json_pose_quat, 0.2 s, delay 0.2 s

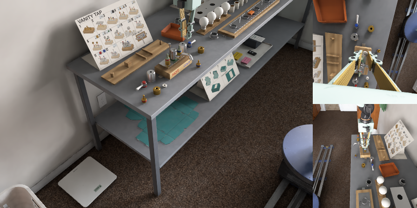R 834 345 978, 1 0 -100, -100 0 -1, 23. Base. Camera -37 1519 1842, 50 -52 -69, -75 -66 -5
{"arm": {"position": [0.834, 0.345, 0.978], "rotation": [0.004, -0.706, 0.708, -0.002], "gripper": 0.023}, "base": [0.000, 0.000, 0.000]}

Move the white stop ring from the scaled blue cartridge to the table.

{"arm": {"position": [0.817, 0.284, 0.913], "rotation": [-0.001, -0.706, 0.708, 0.000], "gripper": 0.018}}
